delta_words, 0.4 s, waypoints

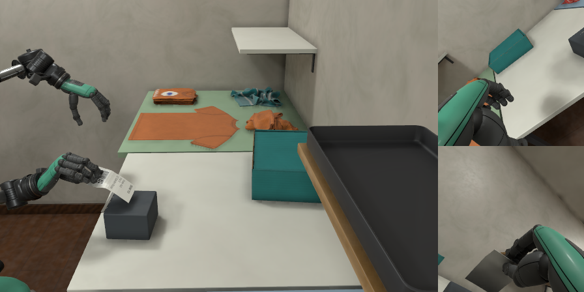R -306 469 908, 97 24 -4, 24 -97 -2, 0, tips 16 41 123, 21 51 125, 4 51 125, -12 44 120, -27 49 109. L -402 432 1217, 19 98 0, -98 19 3, 66, tips 15 -6 124, 21 -87 126, 4 -87 125, -12 -88 122, -28 -88 110. Base. Camera 1418, 0 40 92, 100 0 0

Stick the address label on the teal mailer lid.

R right 1 up 38 away 11 tipaway 0t502518493i498489496m500495497r500501500l500500500 L right 0t500500500i500500500m500500500r500499500l499499500 B500500500
